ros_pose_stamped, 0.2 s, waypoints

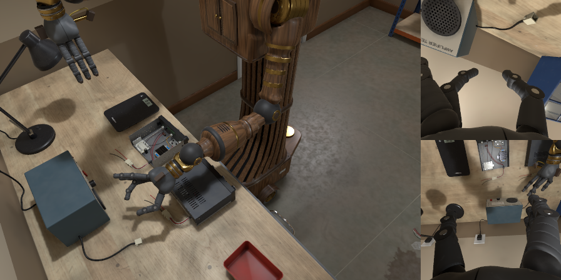R 689 20 636, 0 0 -100, 0 100 0, 126, tips 0 -75 145, 23 74 147, 0 74 147, -23 74 147. L 756 318 298, 96 -1 -29, -9 95 -31, 44, tips 0 31 145, 23 -103 128, 0 -31 146, -23 -103 128. Camera 795 880 1147, -34 -55 -76, -80 59 -8
right_pose: {position: {x: 0.6893, y: 0.0199, z: 0.6358}, orientation: {x: 0.000, y: -1.000, z: 0.000, w: 0.000}}
right_gripper: {position: 0.1261}
right_thumb: {thumb_x: 0.0000, thumb_y: -0.0753, thumb_z: 0.1451}
right_index: {index_x: 0.0230, index_y: 0.0736, index_z: 0.1467}
right_middle: {middle_x: 0.0000, middle_y: 0.0736, middle_z: 0.1467}
right_ring: {ring_x: -0.0230, ring_y: 0.0736, ring_z: 0.1467}
left_pose: {position: {x: 0.7559, y: 0.3185, z: 0.2976}, orientation: {x: -0.128, y: 0.792, z: -0.099, w: 0.589}}
left_gripper: {position: 0.0442}
left_thumb: {thumb_x: 0.0000, thumb_y: 0.0308, thumb_z: 0.1450}
left_index: {index_x: 0.0230, index_y: -0.1034, index_z: 0.1281}
left_middle: {middle_x: 0.0000, middle_y: -0.0310, middle_z: 0.1465}
left_ring: {ring_x: -0.0230, ring_y: -0.1034, ring_z: 0.1281}

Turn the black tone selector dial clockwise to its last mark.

right_pose: {position: {x: 0.6890, y: 0.0201, z: 0.6359}, orientation: {x: 0.000, y: -1.000, z: 0.000, w: 0.000}}
left_pose: {position: {x: 0.7653, y: 0.2744, z: 0.2830}, orientation: {x: -0.134, y: 0.825, z: -0.143, w: 0.530}}
left_gripper: {position: 0.0444}
left_thumb: {thumb_x: 0.0000, thumb_y: 0.0316, thumb_z: 0.1456}
left_index: {index_x: 0.0230, index_y: -0.1036, index_z: 0.1279}
left_middle: {middle_x: 0.0000, middle_y: -0.0310, middle_z: 0.1464}
left_ring: {ring_x: -0.0230, ring_y: -0.1036, ring_z: 0.1279}
